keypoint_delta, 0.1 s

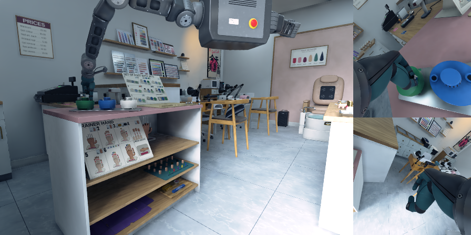R 475 -343 1613, 0 100 1, -24 -1 97, 11, tips 17 29 107, 17 65 108, 7 44 74, -10 40 66. L -506 42 1068, -1 100 0, 55 1 -83, 5, tips 16 -31 124, 16 -57 125, 7 -45 63, -10 -43 55. Base. Camera 916, 0 15 99, 100 0 0

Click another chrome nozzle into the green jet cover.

R501499500501501496499501504t500499500i500500500m500500500r500500499 L502508500497500503503500495t502472489i505525488m500500500r500500500 B500500500
